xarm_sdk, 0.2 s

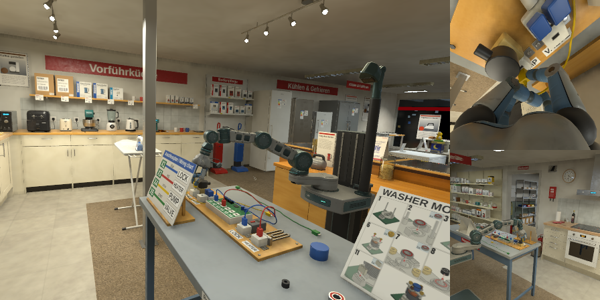R 793 -241 86, 30 -4 -95, 95 4 30, 14, tips 0 29 120, 17 0 155, 0 62 158, -17 0 155. Base. Camera 1295 1003 467, -47 -87 -15, -88 47 5
arm.set_servo_cartesian([792.6, -241.2, 86.3, 162.5, 2.8, 91.6])
arm.set_gripper_position(74)
arm.move_thumb(0.0, 28.8, 119.6)
arm.move_index(16.6, 0.0, 155.0)
arm.move_middle(0.0, 61.8, 157.5)
arm.move_ring(-16.7, 0.0, 155.0)
base.move(0.0, 0.0, 0.0)

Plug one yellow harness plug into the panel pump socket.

arm.set_servo_cartesian([792.3, -242.8, 84.1, 162.7, 3.5, 91.1])
arm.set_gripper_position(77)
arm.move_thumb(0.0, 28.7, 121.1)
arm.move_index(-2.5, 0.0, 143.8)
arm.move_middle(0.0, 62.1, 157.5)
arm.move_ring(1.5, 0.0, 144.4)
